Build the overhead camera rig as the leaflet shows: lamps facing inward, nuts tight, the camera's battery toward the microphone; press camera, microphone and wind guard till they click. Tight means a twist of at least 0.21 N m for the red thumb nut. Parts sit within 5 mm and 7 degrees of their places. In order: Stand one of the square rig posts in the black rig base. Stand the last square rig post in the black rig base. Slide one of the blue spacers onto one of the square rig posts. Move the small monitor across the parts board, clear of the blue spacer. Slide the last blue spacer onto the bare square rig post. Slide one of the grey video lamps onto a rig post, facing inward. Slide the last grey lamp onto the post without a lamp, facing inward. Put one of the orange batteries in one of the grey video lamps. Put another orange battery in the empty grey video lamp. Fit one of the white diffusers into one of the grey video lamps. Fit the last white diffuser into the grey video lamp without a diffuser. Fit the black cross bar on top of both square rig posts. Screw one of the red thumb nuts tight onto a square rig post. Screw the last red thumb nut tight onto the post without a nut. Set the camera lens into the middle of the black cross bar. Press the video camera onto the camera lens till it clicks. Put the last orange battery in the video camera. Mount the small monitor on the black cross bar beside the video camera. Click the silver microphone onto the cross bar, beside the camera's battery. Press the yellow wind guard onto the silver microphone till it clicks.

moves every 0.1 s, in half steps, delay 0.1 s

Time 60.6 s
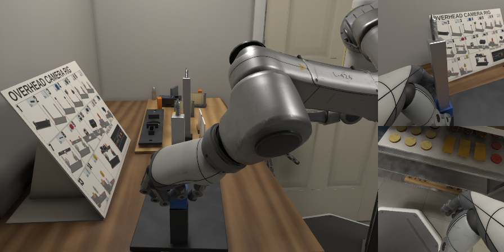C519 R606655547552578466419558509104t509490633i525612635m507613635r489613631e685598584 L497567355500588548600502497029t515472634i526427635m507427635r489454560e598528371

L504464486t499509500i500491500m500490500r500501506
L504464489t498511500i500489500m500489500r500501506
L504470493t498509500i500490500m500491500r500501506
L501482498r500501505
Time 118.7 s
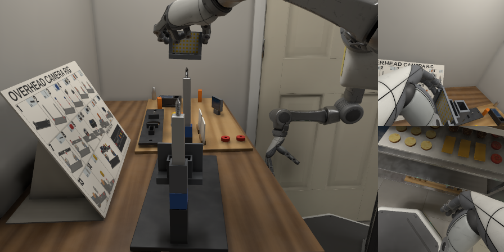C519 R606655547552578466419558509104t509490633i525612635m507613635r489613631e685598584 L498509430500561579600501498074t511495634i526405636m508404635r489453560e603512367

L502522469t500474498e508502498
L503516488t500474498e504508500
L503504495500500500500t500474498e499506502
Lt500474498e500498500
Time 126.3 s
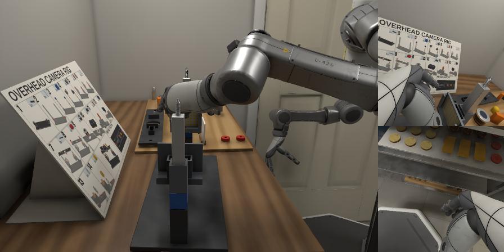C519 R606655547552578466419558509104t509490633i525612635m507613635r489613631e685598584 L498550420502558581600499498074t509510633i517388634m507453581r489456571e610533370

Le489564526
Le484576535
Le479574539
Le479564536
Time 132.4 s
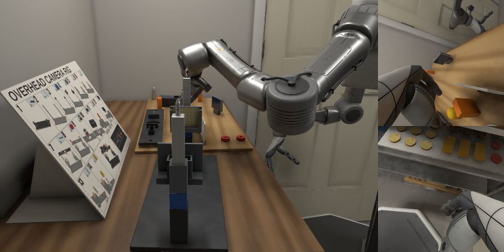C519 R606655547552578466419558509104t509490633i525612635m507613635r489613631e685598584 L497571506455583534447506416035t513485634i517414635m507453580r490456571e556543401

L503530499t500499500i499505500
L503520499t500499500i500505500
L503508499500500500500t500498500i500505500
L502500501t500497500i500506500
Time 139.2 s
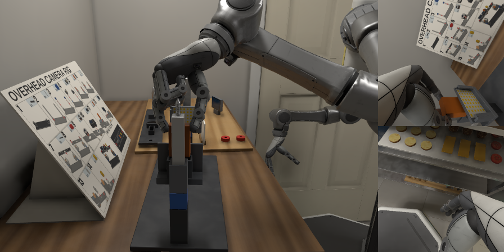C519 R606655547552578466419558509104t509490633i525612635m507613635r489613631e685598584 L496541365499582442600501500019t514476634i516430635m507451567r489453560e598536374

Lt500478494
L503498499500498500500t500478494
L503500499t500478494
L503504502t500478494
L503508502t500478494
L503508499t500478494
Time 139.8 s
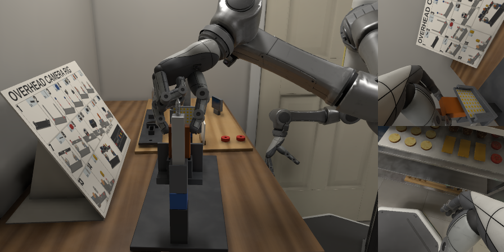C519 R606655547552578466419558509104t509490633i525612635m507613635r489613631e685598584 L496542365500582442600501501019t514476634i516430635m507451567r489453560e598537374

L503508499t500478494
Lt500478494
Lt500478494
Lt500478494
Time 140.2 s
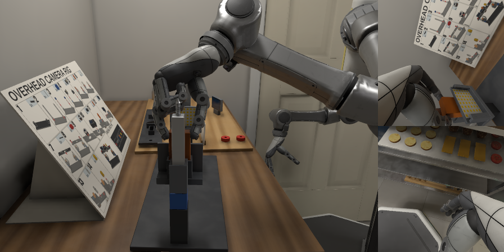C519 R606655547552578466419558509104t509490633i525612635m507613635r489613631e685598584 L496543365500582442600501501019t514476634i516430635m507451567r489453560e598538374

Lt500478494
L502500501t502479495i504522493
L502510501t502479495
L503520499501500503500t502479495
L503522499t502479495
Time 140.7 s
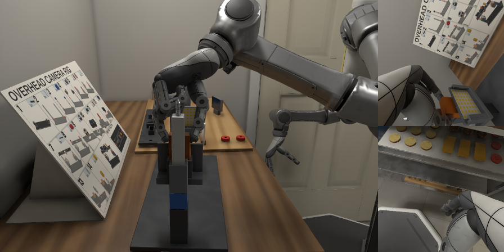C519 R606655547552578466419558509104t509490633i525612635m507613635r489613631e685598584 L496546364499582442600502501019t514476634i517430635m507451567r489453560e599539375

L504520500t502478495
L504510500t502478495
Lt502478495
Lt502478495
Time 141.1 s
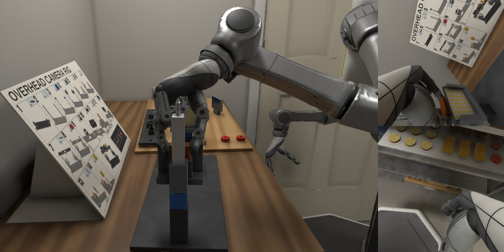C519 R606655547552578466419558509104t509490633i525612635m507613635r489613631e685598584 L496549364499582442600502501019t514476634i517430635m507451567r489453560e600541375

Lt502478495
L502498501t502478495
L502502501t502478495
L503506502t502478495
L503508502t502478495
L502510501t502478495
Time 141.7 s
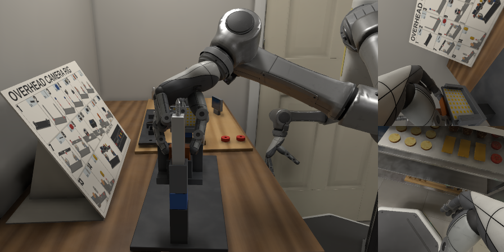C519 R606655547552578466419558509104t509490633i525612635m507613635r489613631e685598584 L496550364499582442600502501019t514476634i517430635m507451567r489453560e600542375

L503496499t502478495
L503496499t502478495
Lt502478494
Lt502478494
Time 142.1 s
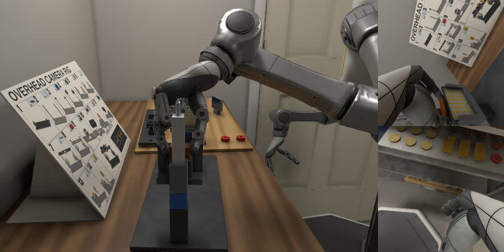C519 R606655547552578466419558509104t509490633i525612635m507613635r489613631e685598584 L496550364499582442600502501019t514476634i517430635m507451567r489453560e600542375

Lt502478494
Lt502478495
Lt501485497i502516496
Lt500495499i500505499
L503496502t500501500i500499500
hold
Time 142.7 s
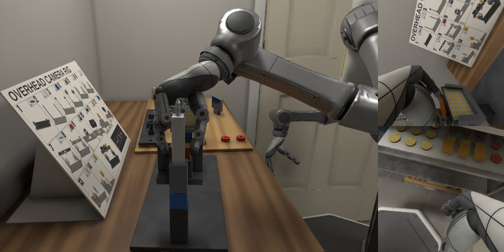C519 R606655547552578466419558509104t509490633i525612635m507613635r489613631e685598584 L496550364499582443600502501021t514477634i517429636m507451567r489453560e600542375

L502492504i501500500
L502474508t500501500i500499500
L500458521502502501500t499503500i500497500
L492456549504506500500t499506500i500491500m500501504r500502504
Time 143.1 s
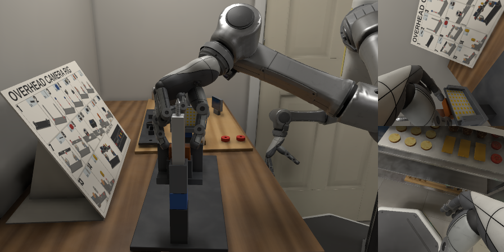C519 R606655547552578466419558509104t509490633i525612635m507613635r489613631e685598584 L496545367498582443600502500024t514479634i517427636m507451567r489453560e598540375

L483464573505512499500t499508500i500488500m500501506r500501505
L473478589507516500500t498509500i499488500m500500506r500501506
L471492597510518499500i499491500m500500507r500501506
L469498600511520497500t499503500m500500506r501501505
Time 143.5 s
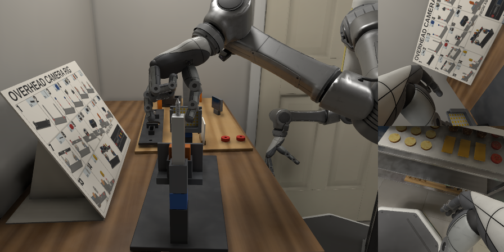C519 R606655548552578466419558509104t509490633i525612635m507613635r489613631e685598584 L490541385493585448599502489040t512489634i516412636m507452575r489455567e589537377

L469502600513522498500t500499500m500501505r501501504
L469502600512522500500
L469502600512522500500r500501501e455488518
L468502602513522498500
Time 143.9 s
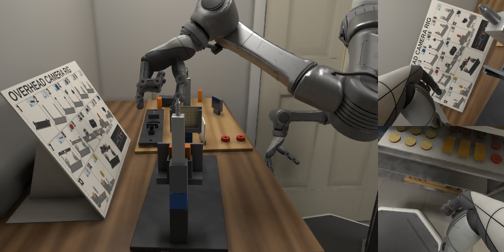C519 R606655547552578466419558509104t509490633i525612635m507613635r489613631e685598584 L482542408487589456597501474040t512488634i516410636m507453580r490456571e579535380

L468502602511520497500
L466502601511520497500
L466504601513522498500
L467504599513522498500
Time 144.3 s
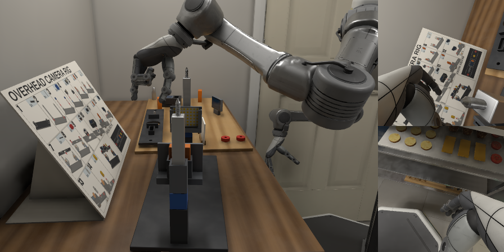C519 R606655548552578466419558509104t509490633i525612635m507613635r489613631e685598584 L474543430483592465591501460040t512488634i516410636m507453580r489457571e568532386

L468502602512522495500
L470502603512522495500
L473506602511522497500
L476508604511522497500
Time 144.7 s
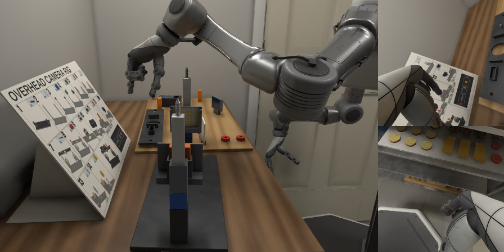C519 R606655548552578466419558509104t509490633i525612635m507613635r489613631e685598584 L466545455482595475583501444040t512488634i516410636m507453580r489457571e555531396

L482510605512522495500
L489512605510522494500
L497514607510522494500
L503518606510522494500
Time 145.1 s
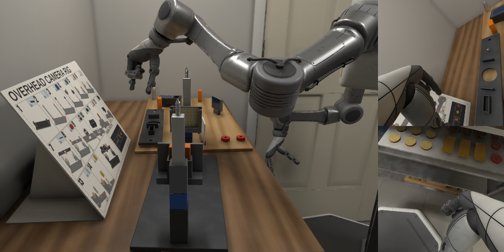C519 R606655547552578466419558509104t509490633i525612635m507613635r489613631e685598584 L464548476484597483574501433040t512488634i516410636m507453580r489457571e545534408

L505520605510522494500
L507520606509522493500
L510520606509520493500
L510520606509520493500
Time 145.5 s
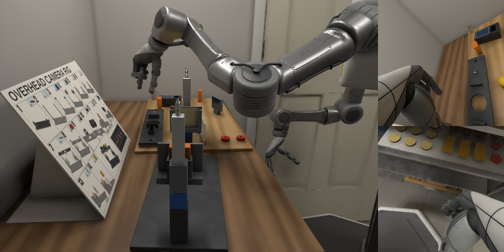C519 R606655547552578466419558509104t509490633i525612635m507613635r489613631e685598584 L465553499487599491563501422040t512488634i516410636m507453580r489457571e538538422

L510518606509522493500
L510518606507522492500
L508520605507520492500
L508520605507520492500
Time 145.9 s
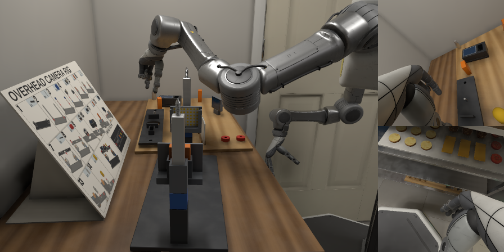C519 R606655547552578466419558509104t509490633i525612635m507613635r489613631e685598584 L466558522493600498550502413040t512488634i516410636m507453580r489457571e533541438

L508518605505520491500
L508518605505520491500
L508520602507520492500
L507518590506518494500
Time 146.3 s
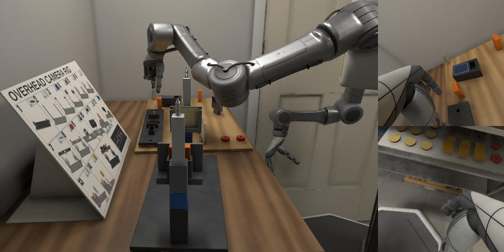C519 R606655548552578466419558509104t509490633i525612635m507613635r489613631e685598584 L468563545500600502536502407040t512488634i516410636m507453580r489457571e529540457

L507512576503516495500
L505508559503512495500
L505506542502508497500
L504502521
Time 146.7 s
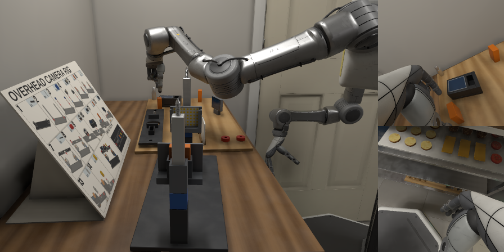C519 R606655548552578466419558509104t509490633i525612635m507613635r489613631e685598584 L468566560505600503526502403040t512488634i516410636m507453580r489457571e528538470

L503500506
L503498499
hold
hold
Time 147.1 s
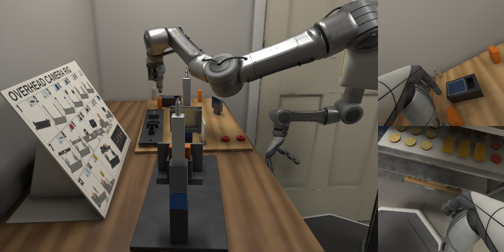C519 R606655547552578466419558509104t509490633i525612635m507613635r489613631e685598584 L468566560504600503526502404040t512488634i516410636m507453580r489457571e528538471

L503500499t500503500i500499500
L503514499t500499500i500502500
L503532499502500501500i500503500
L501540498
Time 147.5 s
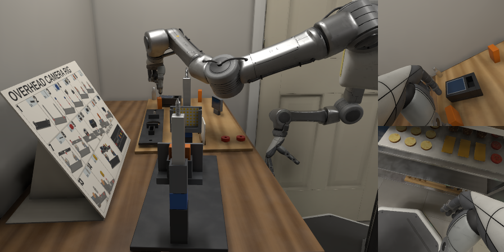C519 R606655548552578466419558509104t509490633i525612635m507613635r489613631e685598584 L469570560504600504526502404039t512488634i516412636m507453580r489457571e528540471

L502538497i500504500
L502530497t500498500i500505500
L501520498i500505500
L502508501t500498500i500506500
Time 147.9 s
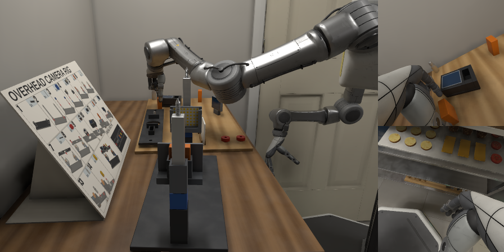C519 R606655548552578466419558509104t509490633i525612635m507613635r489613631e685598584 L468577559504600504526503404035t513486634i516417636m507453580r489457571e530543470

Lt500498500i500507500
Lt501497500i500507500
Lt501496500i500507500
Lt501496500i500507500
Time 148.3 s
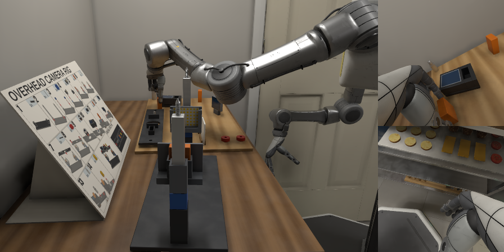C519 R606655548552578466419558509104t509490633i525612635m507613635r489613631e685598584 L468577559504600504526503404028t513483634i516425636m507453580r489457571e530543471

Lt501495500i500508500
Lt501495500i501508499
Lt501495500i500503499
Lt500492498i501510497
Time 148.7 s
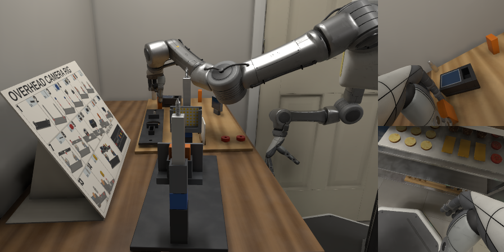C519 R606655548552578466419558509104t509490633i525612635m507613635r489613631e685598584 L468577559504600504526503404022t514480635i517431636m507453580r489457571e530543471

Lt501483497i502517495m500500497r500500497
Lt502477495i504524492
Lt502477495m500500496r500500497
L503494499t502476495i504523492m500500497r500500497
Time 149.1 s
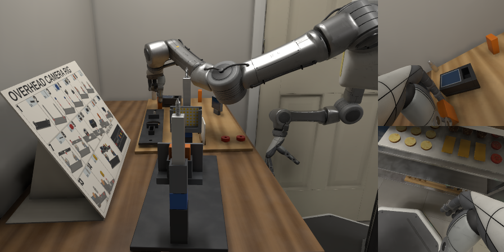C519 R606655548552578466419558509104t509490633i525612635m507613635r489613631e685598584 L468577559504600504526503404020t514479634i517433636m507453577r489457568e530543470

L503482499t502476494m500500497r500500497
L504468498t502476494m500500497r500500497
L507456483500496500500t502476494m500500497r500499497
L510448464500488500500t502477495m500500497r500499497
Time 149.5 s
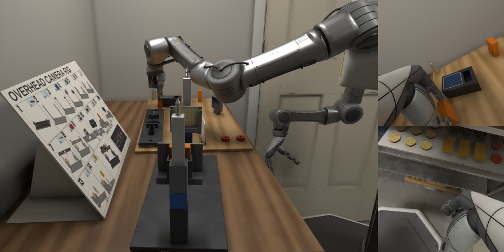C519 R606655548552578466419558509104t509490633i525612635m507613635r489613631e685598584 L469571558504600504527503404020t514479634i517432636m507453573r489456564e529542469

L516444437500482500500t502477495m500500497r500499497
L521442417499476497500t502477494m500500497r500499498
L523444409499472497500t502477494m500499497
L523446409501472498500t502477494r500498499
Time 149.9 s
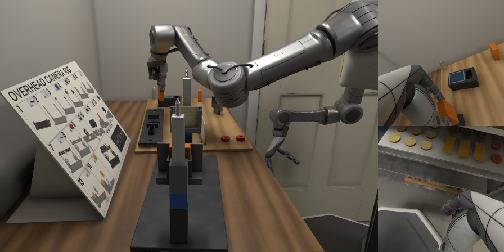C519 R606655547552578466419558509104t509490633i525612635m507613635r489613631e685598584 L472559542503600505544503410020t514479634i517433636m507452569r489455561e530542452

L522448406499472497500t502477495e515500427
L522448406499474497500t502477495
L523448409498474499500t502477495
L524448407498472499500t502477495
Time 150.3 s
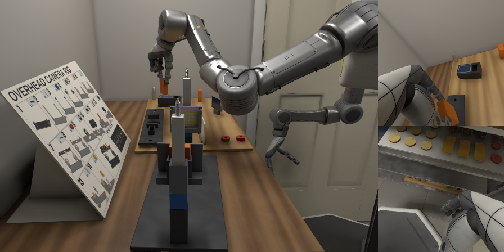C519 R606655547552578466419558509104t509490633i525612635m507613635r489613631e685598584 L477548522502600506561504421020t514479634i517433636m507451568r489453560e534542435

L524446407499472497500t502476495
L522446406499472497500t502476495
L522448406499472497500t502476495
L524448407499472497500t502477494
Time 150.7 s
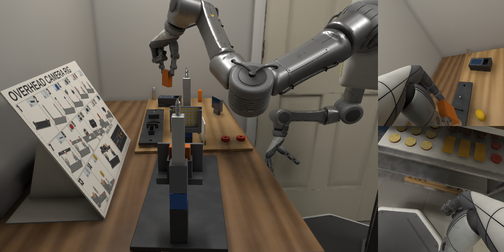C519 R606655547552578466419558509104t509490633i525612635m507613635r489613631e685598584 L482537501501600507577504436020t514479634i517433636m507451568r489453560e539537419

L524446407498472499500t502477494
L523446409498472499500t502477494
L521446408499472497500t502477495e524472451
L522446406499472497500t502477495e532458442
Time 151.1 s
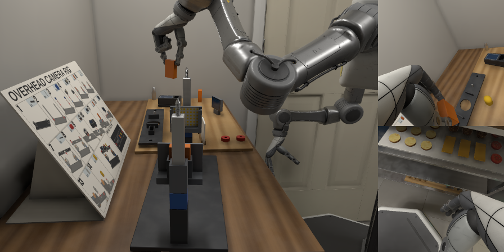C519 R606655547552578466419558509104t509490633i525612635m507613635r489613631e685598584 L486526481500600508589504454020t514479634i517433636m507451568r489453560e546532407

L522448406497472498500t502477495e540446431
L525446406497472498500t502477495e545436431
L524446407499470497500t502477495e543442442
L524446407499470497500t502476495e544450449
